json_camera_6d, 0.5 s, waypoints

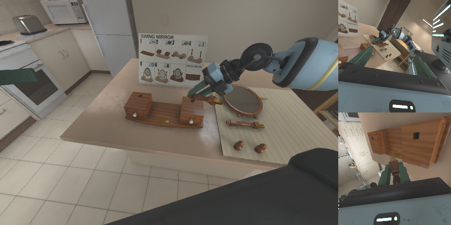R 99 -70 455, -70 42 59, 72 45 53, 23. L -210 -39 139, 92 -23 32, 38 36 -85, 110. Base. Camera 449, 0 -69 -72
{"right": {"position": [0.099, -0.070, 0.455], "rotation": [0.046, -0.787, 0.615, 0.718, 0.454, 0.528], "gripper": 0.023}, "left": {"position": [-0.210, -0.039, 0.139], "rotation": [-0.082, -0.903, -0.421, 0.385, 0.361, -0.849], "gripper": 0.110}, "base": [0.000, 0.000, 0.000]}

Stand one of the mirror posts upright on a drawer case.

{"right": {"position": [0.022, -0.094, 0.477], "rotation": [0.455, -0.368, 0.811, 0.551, 0.831, 0.068], "gripper": 0.012}, "left": {"position": [-0.210, -0.038, 0.139], "rotation": [-0.082, -0.903, -0.421, 0.385, 0.362, -0.849], "gripper": 0.110}, "base": [0.000, 0.000, 0.000]}
